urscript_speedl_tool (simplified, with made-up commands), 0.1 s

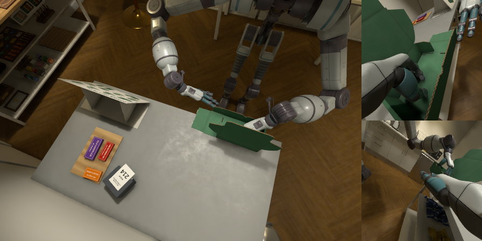R 75 1077 557, 24 96 -13, 86 -28 -44, 35, tips 72 128 92, 38 177 120, 6 190 126. L 333 1021 333, 1 100 1, 92 -1 39, 26, tips 21 -35 153, 30 -81 154, 5 -82 154. Base. Camera 1893, -4 93 38, 100 5 0

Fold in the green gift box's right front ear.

right: speedl(in_tool([-0.127, 0.056, 0.014, 0.00, 0.00, 0.00]), a=5)
right: rq_move(180)
right: set_thumb([0.000, 0.000, 0.000])
right: set_index([0.000, 0.000, 0.000])
right: set_middle([0.000, 0.000, 0.000])
left: speedl(in_tool([0.000, 0.000, 0.000, 0.00, 0.00, 0.00]), a=5)
left: rq_move(198)
left: set_thumb([0.000, 0.000, 0.000])
left: set_index([0.000, 0.000, 0.000])
left: set_middle([0.000, 0.000, 0.000])
set_base([0.000, 0.000, 0.00])
